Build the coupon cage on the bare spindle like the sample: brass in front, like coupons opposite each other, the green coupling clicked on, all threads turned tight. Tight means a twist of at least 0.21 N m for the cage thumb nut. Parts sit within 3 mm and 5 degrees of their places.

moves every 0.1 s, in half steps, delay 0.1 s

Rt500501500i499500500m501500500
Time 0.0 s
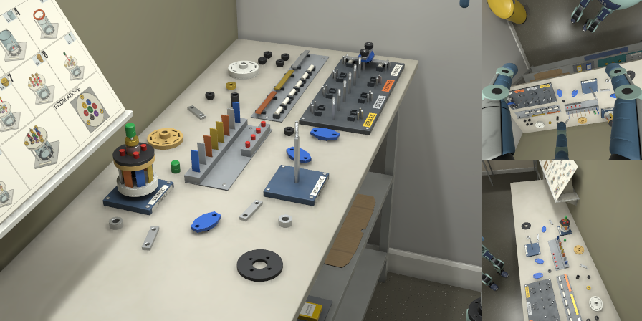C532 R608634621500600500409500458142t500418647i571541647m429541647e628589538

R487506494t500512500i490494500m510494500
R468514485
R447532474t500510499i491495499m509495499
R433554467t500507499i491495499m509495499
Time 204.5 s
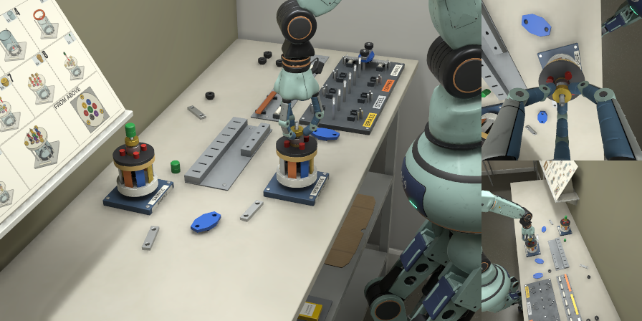C532 R525709613500600500531500405023t500481646i517510646m483511646e589589621

R500500500500606500500
R500500500500604500500
R500500500500604500500
R500500500500606500500
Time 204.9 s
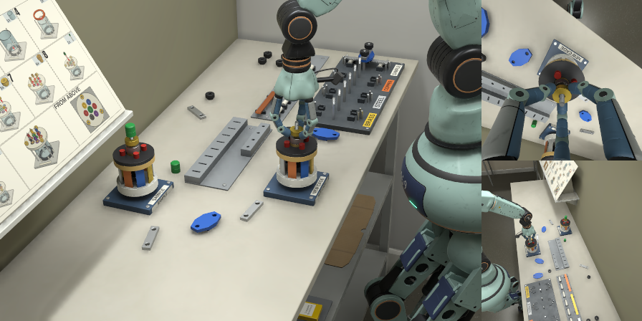C532 R525709613500600500454500411023t500481646i517510646m483511646e589589621

R500500500500606500500
R498500501500606500500
R498500501500606500500
R500500500500608500500m513489493
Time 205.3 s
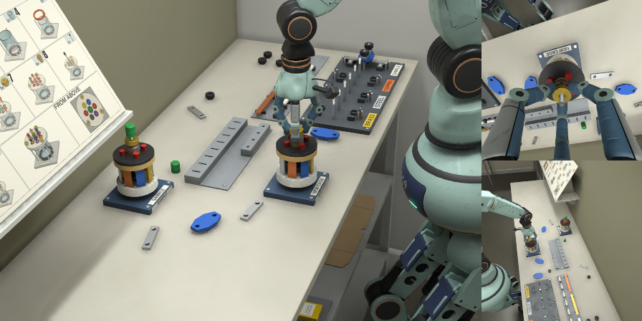C532 R525709613500600500404500470023t500481646i517510646m484510646e589589620

R500500500500606500500
R500500500500606500500
R498500501500606500500
R498500501500604500500
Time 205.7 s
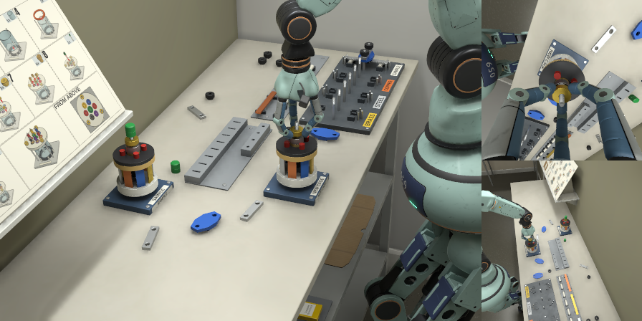C532 R525709613500600500412500548023t500481646i517510646m483510646e589589620

R500500500500606500500
R500500500501606502500
R500500500501606502500
R500500500500606500500
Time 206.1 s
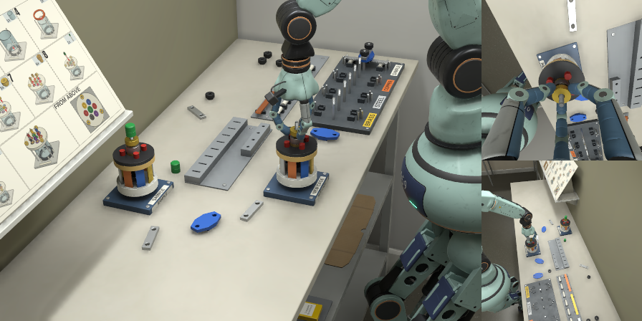C532 R525709613500600500473500596023t500481646i517510646m483510646e589589620

R500500500500606500500
R500500500500606500500
R500500500500606500500i486490492m513489492
R500500500500608500500
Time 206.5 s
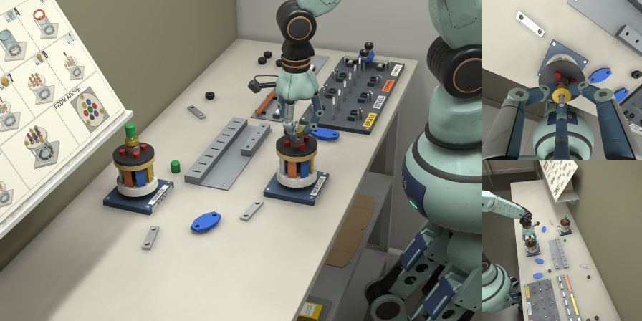C532 R525709613500600500549500587023t500481646i517510646m483510646e589589621

R500500500500608500500
R500500500500598500500
R500500500502562499500
hold
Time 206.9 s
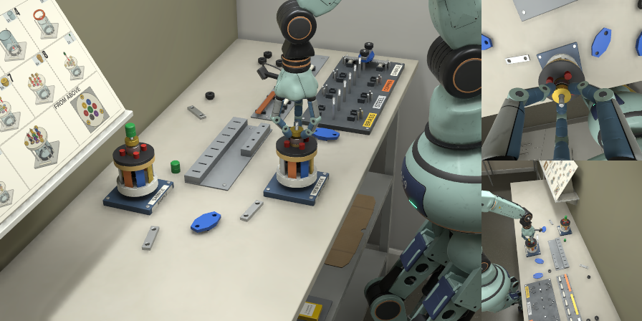C532 R525709613500600500595500531023t500481646i517510646m483510646e589589621

Rt500509496i491493495m508492495
R498500501500500500500
Rt500507497i493495497m506494497
Rt500503499i498498499m503498499
Rt500499500i501500500m499500500
R500500500t500497500i503501500m498501500
Rt500496500i503502500m497501500
hold
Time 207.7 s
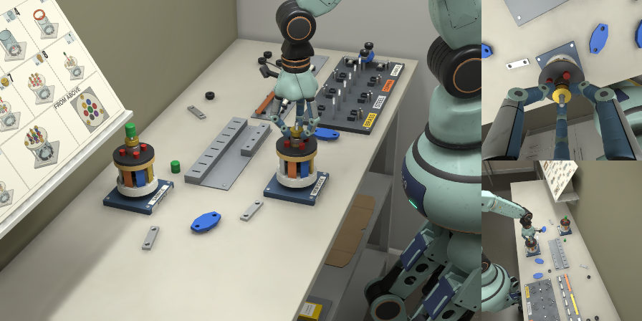C532 R525709613500600500596500527027t500479647i519511646m481511647e589589620

Rt500498500i501501500
Rt500498500i501500500m499501500
R500500500500492500500i501500500
R500500500500456500500
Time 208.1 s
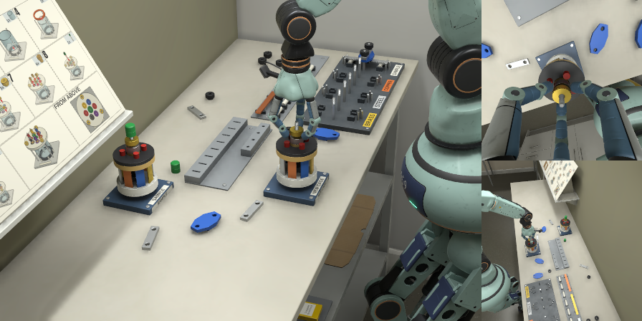C532 R525709613500600500596500528033t500475647i521513646m479512647e589589620

R500500500500418500500i501500500
R500500500498398501500
R500500500498394501500
R500500500500394500500
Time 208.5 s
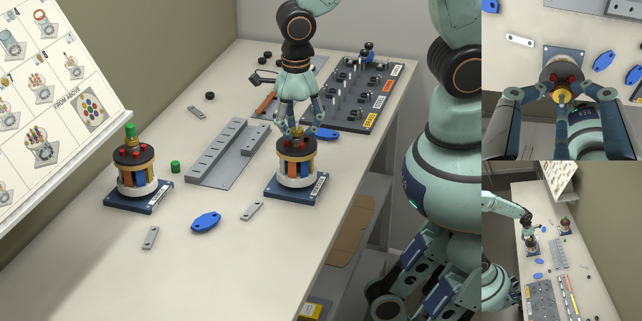C532 R525709613500600500563500578034t500475647i522513646m478512647e589589621

R500500500500394500500
R500500500500396500500
R500500500500394500500
R500500500500394500500
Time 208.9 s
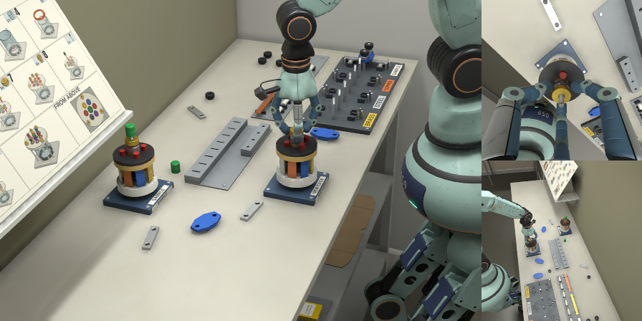C532 R525709613500600500488500599034t500475647i522513646m478512647e589589621

R500500500500394500500
R500500500500394500500
R500500500500394500500
R500500500500394500500
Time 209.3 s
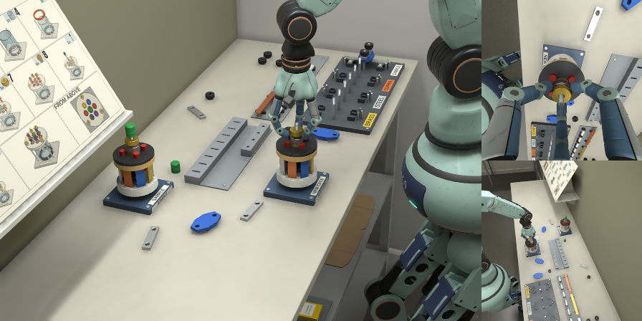C532 R525709613500600500421500561034t500475647i522513646m478512647e589589621

R500500500500394500500
R500500500499394498500
R500500500499394498500
R500500500500396500500
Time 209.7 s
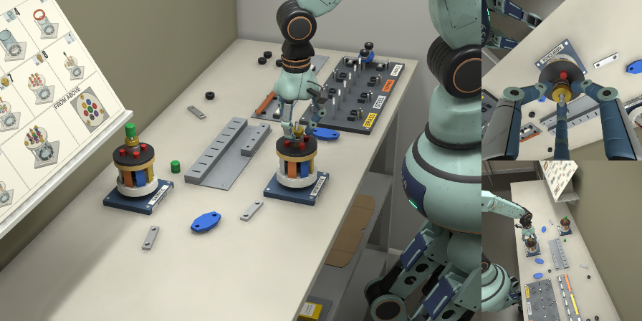C532 R525709613500600500401500486034t500475647i522513646m478512647e589589621

R500500500500394500500
R500500500500394500500
R500500500500396500500
R500500500500396500500
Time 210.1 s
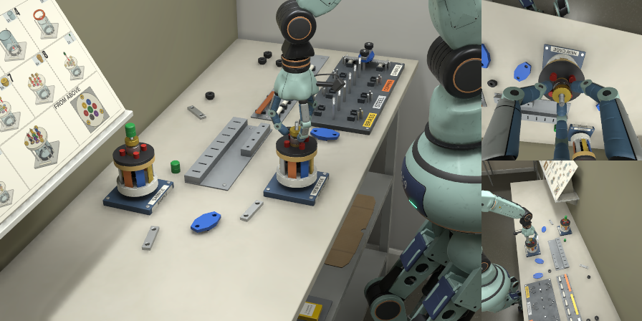C532 R525709613500600500440500420034t500475647i522513646m478512647e589589621

R500500500500392500500
R500500500500392500500
R500500500500394500500
R500500500500394500500
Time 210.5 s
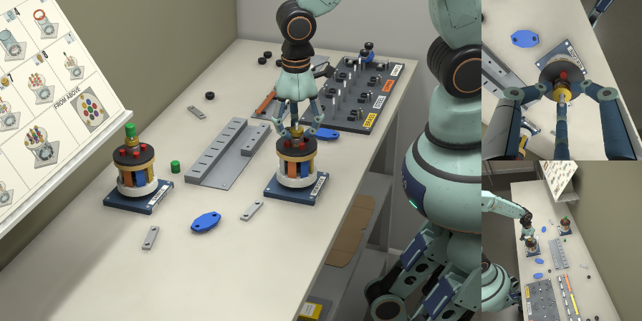C532 R525709613500600500516500401034t500475647i522513646m478512647e589589621

R500500500500396500500
R500500500500394500500
R500500500500396500500t500505500i496498500m505498500
R500500500500394500500
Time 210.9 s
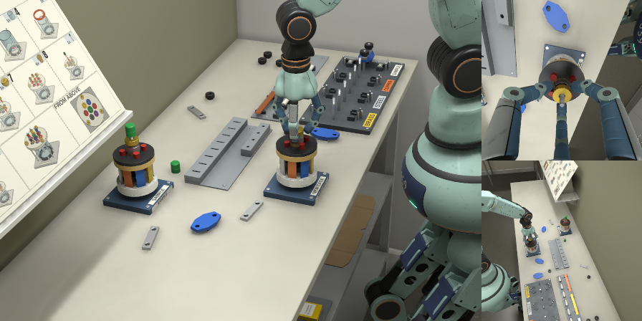C532 R525709613500600500581500442034t500475647i522513646m478512647e589589620

R500500500500402500500t500505500i496498500m505497500
R500500500500438500500t500505500i496498500m505497500
Rt500501500i496497500m501500500
R501500502500496500500t500503498i496497498m506498497
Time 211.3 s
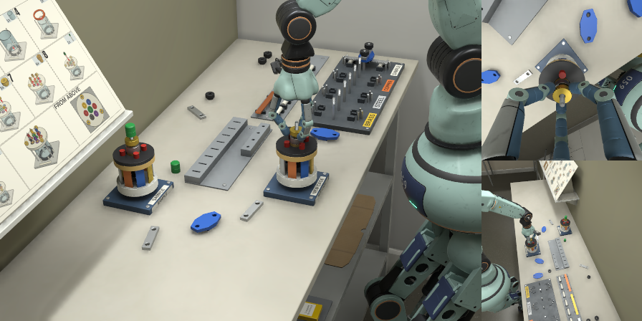C532 R525709613500600500600500495025t500480647i518511647m482510648e589589620

Rt500508496i491494495m512495494
R500500500t500511495i489493494m515494493
R500500500500508500500t500511495i488492493m516493492
R500500500500544500500t500509497i490493495m514495494
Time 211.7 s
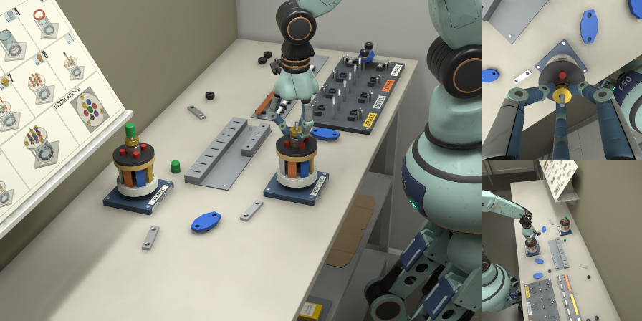C532 R525709613500600500600500495023t500480646i517510646m482509647e589589620

R500500500500584500500
R501500502500602500500t500509496m513494494
R501500502500606500500t500510496i487494494m513492494
R500500500500604500500t500511495i486494493m514491493
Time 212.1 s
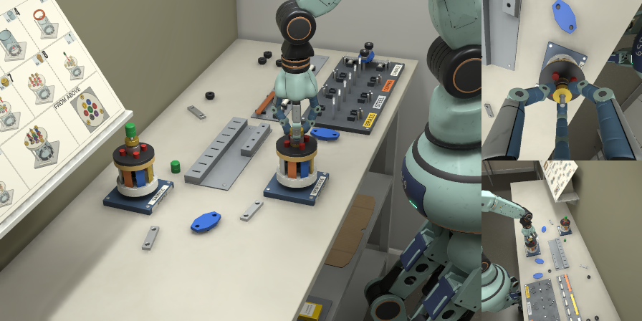C532 R525709613500600500579500439023t500481647i518509646m483510647e588589620

R502500499500608500500t500512494i484493491m516490491
R502500499500608500500t500513494i483492491
R500500500500606500500
R500498500500606500500
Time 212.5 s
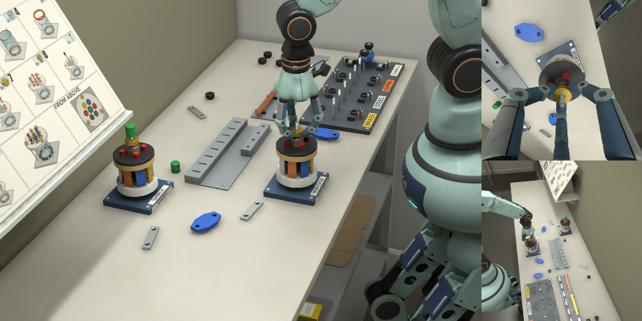C532 R525709613500600500511500401023t500481646i517510646m483509647e589589621

R500498500500604500500
R500500500500606500500
R500500500500606500500
R499498498500606500500
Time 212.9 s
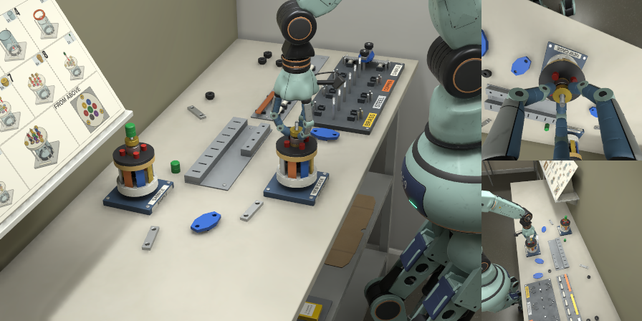C532 R525709613500600500437500422023t500481646i517510646m483509646e589589621

R499498498500606500500
R500500500500604500500
R498500501500606500500
R497498499500606500500
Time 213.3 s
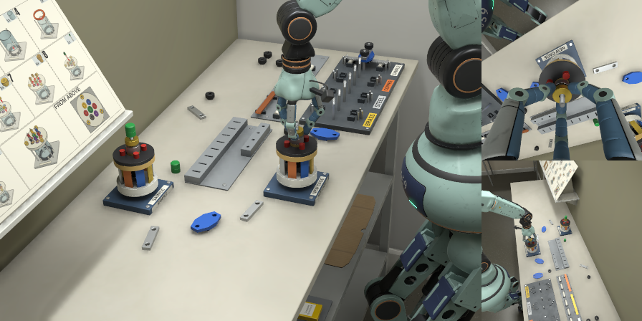C532 R525709613500600500401500490023t500481646i517510646m483509646e589589621

R498498501500608500500
R498500501500606500500
R498500501501606502500
R498498501501604502500
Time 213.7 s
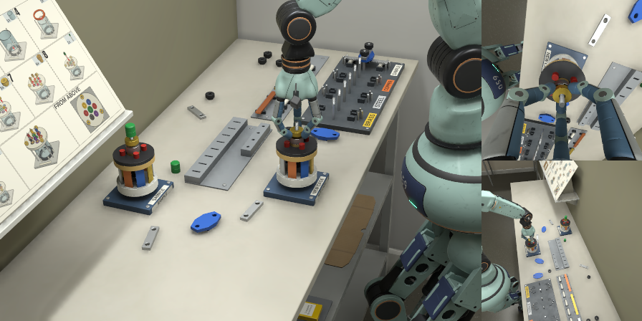C532 R525709613501600500423500564023t500480646i517510646m483509646e588589620

R498498501500606500500
R498500501500604500500
R498500501500606500500
R498498501500608500500
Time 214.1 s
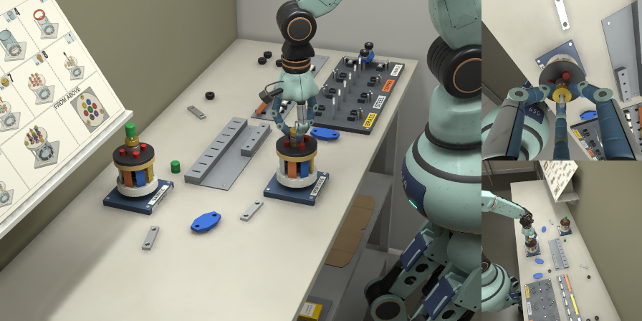C532 R525710613500600500491500600023t500481646i517510646m483509646e588589620

R499498503500606500500
R499500503500606500500
R499500503502604499500
R499498503502606499500m517493491
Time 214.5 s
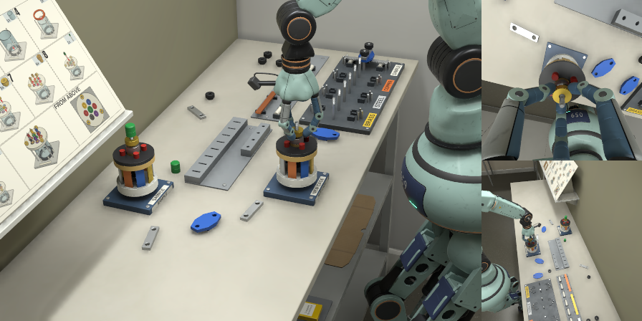C532 R525710613500600499565500576023t500481646i517510646m483508646e588589621

R501498502500600500500
R501500502500562500500
R501500502502522499500
hold
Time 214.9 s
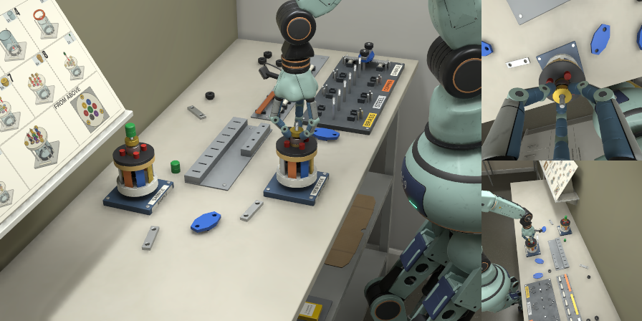C532 R525710613500600500596500528023t500481646i517510646m483509647e588589621

hold
Rt500510496i488494494m513494494
Rt500503499i496498498m505498498
Rt500499500i501501500m499500500
Rt500497500i503501500m497501500
Rt500496500i504502500m497502500
hold
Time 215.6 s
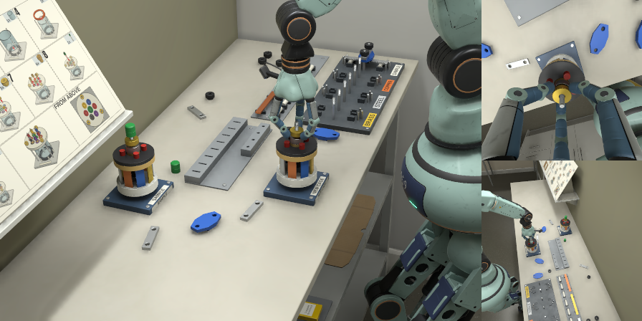C532 R525709613500600500596500528028t500478647i519511646m480510647e588589620

Ri501501500m498502500
Rt500499500i500501500
R500500500500492500500t500499500i500501500
R500500500500456500500i501500500
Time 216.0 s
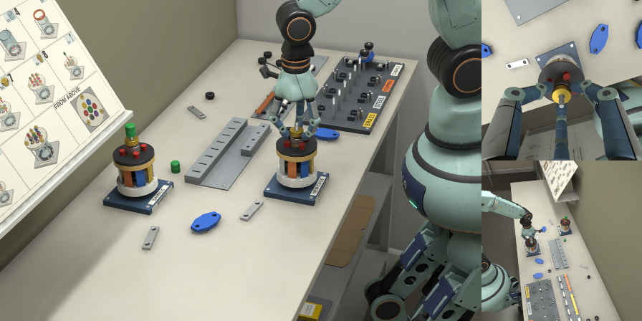C532 R525710613500600500596499529033t500475647i521513646m478512647e588589620

R500500500498418501500
R500500500498400501500
R500500500500398500500
R500500500500396500500
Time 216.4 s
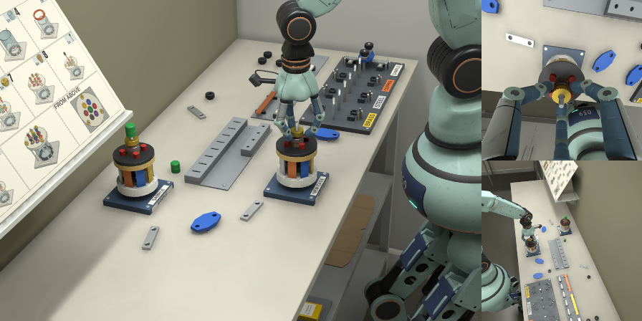C532 R525710613500600500563500578034t500475647i522512646m478512647e588589621

R500500500500396500500
R500500500500398500500
R500500500500396500500
R500500500500396500500
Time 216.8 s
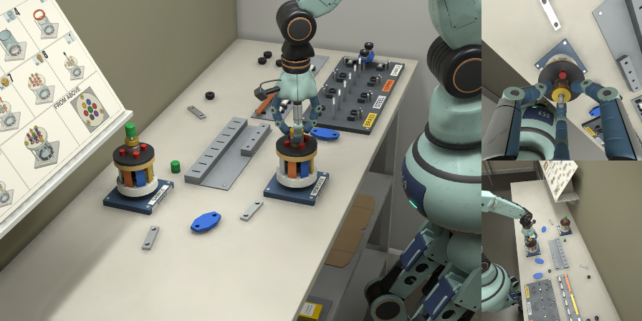C532 R525710613500600500490500599034t500475647i522512646m478512647e588589620

R500500500500396500500
R500500500500396500500
R500500500500396500500
R500500500499398498500
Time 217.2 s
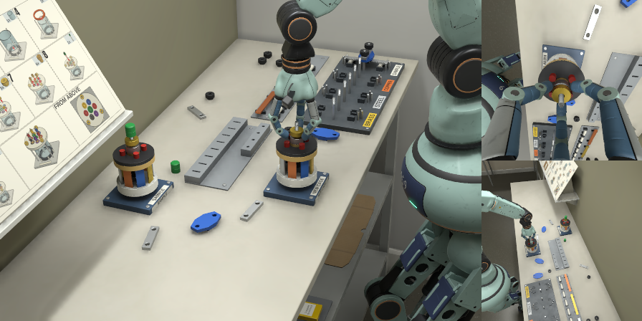C532 R525710613500600500423500564034t500475647i522512646m478512647e589589620

R500498500499396498500
R500500500500396500500
R500500500500396500500
R500500500500398500500
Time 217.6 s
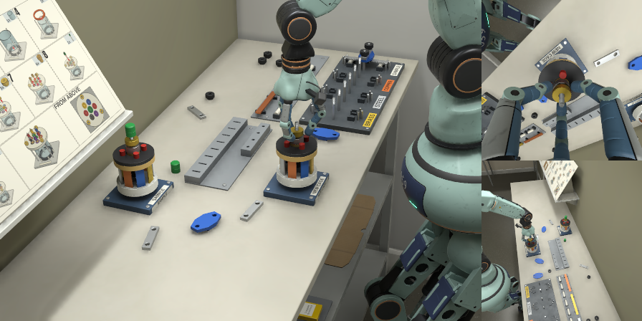C532 R525709613500600500400500491034t500475647i522512646m478512647e589589620

R500500500500398500500
R500500500500396500500
R500500500500396500500t500505500i496498501m505498500
R500500500500396500500
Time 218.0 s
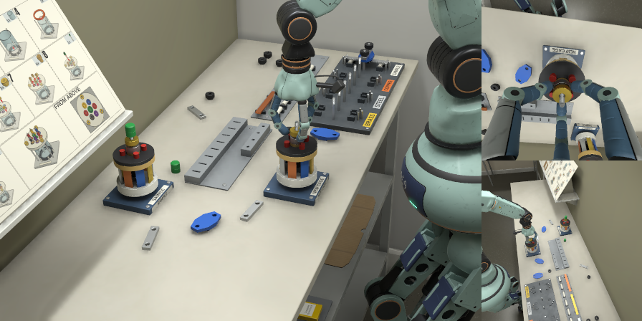C532 R525709613500600500435500424034t500475647i522512646m478512647e589589621

R500500500500404500500t500505500i496498500m505497500
R500500500500440500500t500505500i494497500m505497500
R500500500500478500500t500501499i498499499m502499499
Rt500510495i487491493m514493493
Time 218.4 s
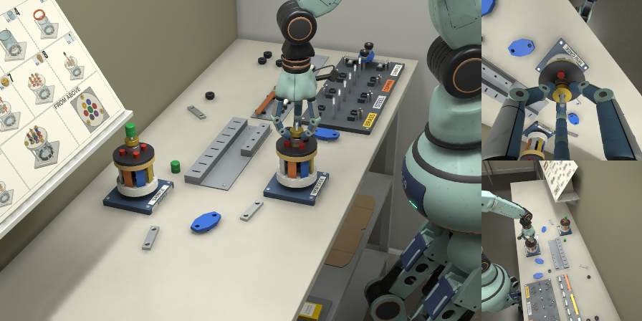C532 R525709613500600500486500401026t500480647i518512648m481510648e589589621

Rt500519490i476484484m525487484
R500500500500508500500t500525486i469480477m532483477
R500498500500544500500
R500498500500582500500i471481478
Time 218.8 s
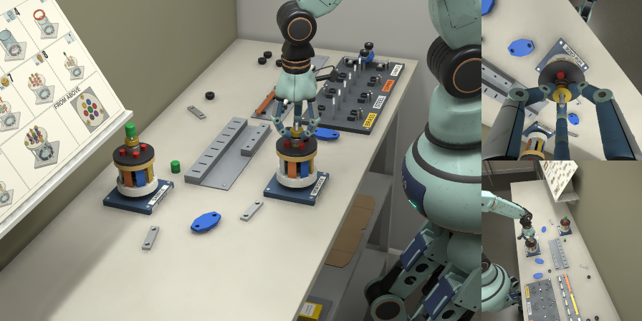C532 R525710613500600500480500402022t500481646i516510646m484510646e589589620

R500498500500600500500
R500498500500604500500
R500498500500604500500
R500498500500604500500
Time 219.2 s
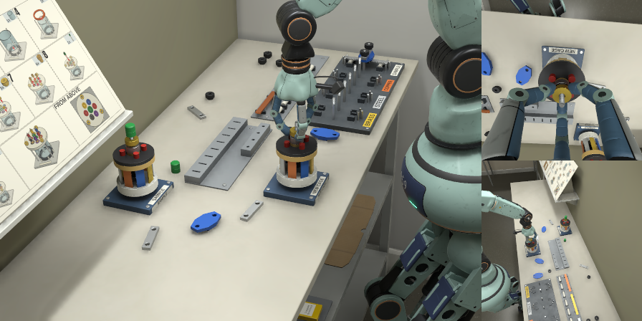C532 R525710613500600500419500441022t500481646i517510646m484510646e588589620

R500498500500604500500
R500498500500606500500m528482479
R500498500500606500500
R499498498500604500500
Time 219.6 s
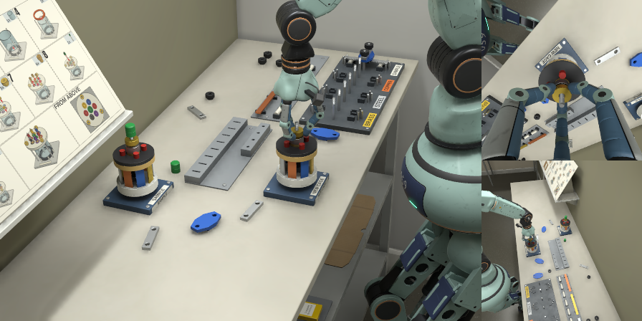C532 R525710613500600500401500516022t500481646i517510646m484510646e588589620

R499498498500602500500
R499498498501604502500
R499498498501604502500
R497498499500600500500
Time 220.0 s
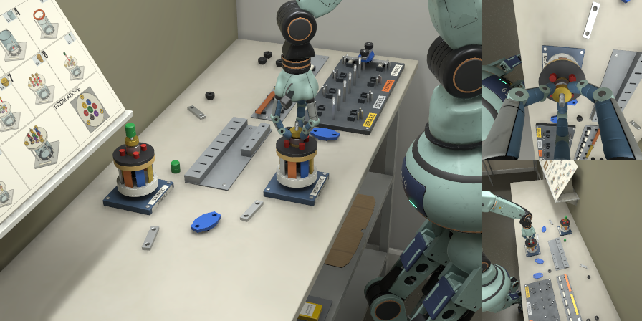C532 R525710613500600500440500580022t500481646i518508646m485510646e588589620

R497498499500574500500i467485478m526480479
R497500499500468500500i466488478m524479480
hold
hold
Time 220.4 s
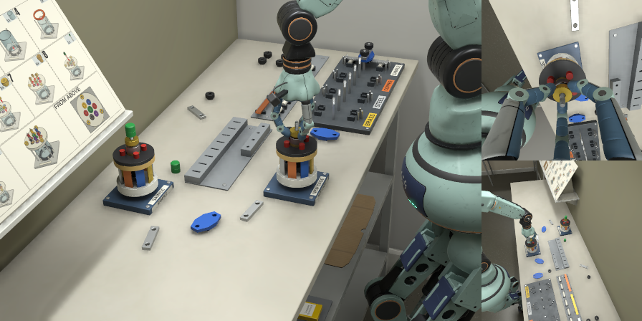C532 R525710613500600500454500589022t500481646i518509646m484508646e588589620

R500500500i468484478m528484480
hold
R500500500500504500500
R500500500500512500500
R500500500500520500500m528486480
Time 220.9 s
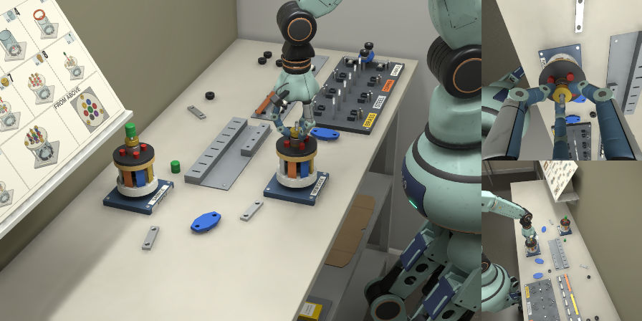C532 R525710613500600500453500588021t500482646i518509646m483506646e588589620

R500500500500522500500
R500500500500522500500
R498500501500522500500
R498500501500522500500
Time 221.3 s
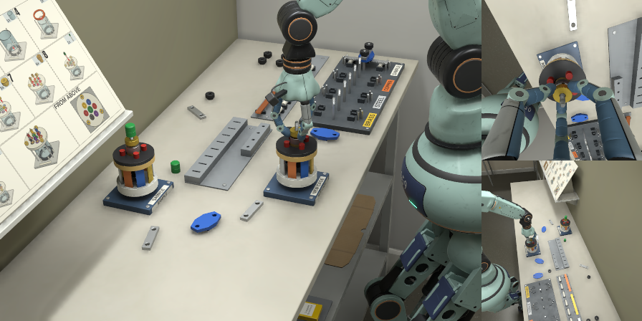C532 R525710613500600500467500594021t500482646i519508646m485509646e589589621

R498500501500522500500i465487477m525482481
R498500501500520500500
R496500501502516499500t501524486i464489477m523481482
R496500501502512499500
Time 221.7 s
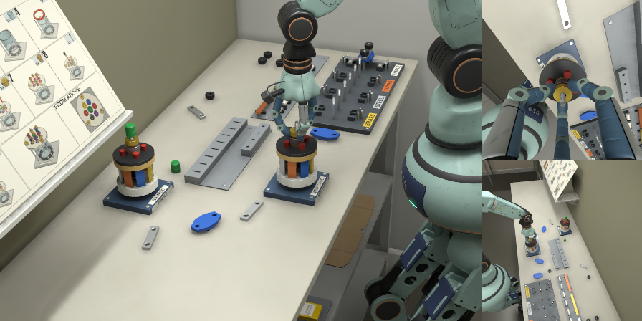C532 R526710613500600500481500598021t500482646i520506646m487510645e589589621

R496500501500508500500
R498500501500500500500t501524486i463490477
hold
hold
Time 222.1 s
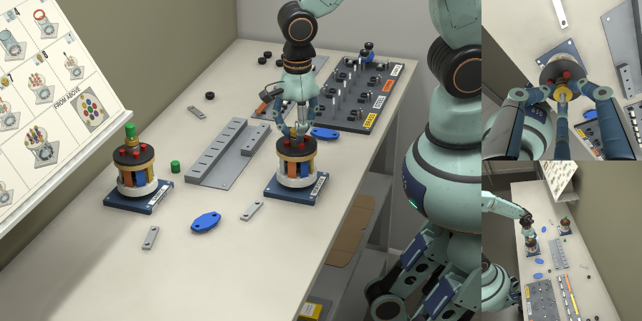C532 R526710613500600500485500599021t500482646i521506646m487510645e589589620

Rt501524487i463491477m522480482
Rt501524487i462491477
Rt501520489i466492481m520483485
Rt500509496i485495494m509492495
R498498501t500499500i501500500m499500500
Rt500497500i502501500m498501500
R498496501500500500500t500496500i503503500m496502500
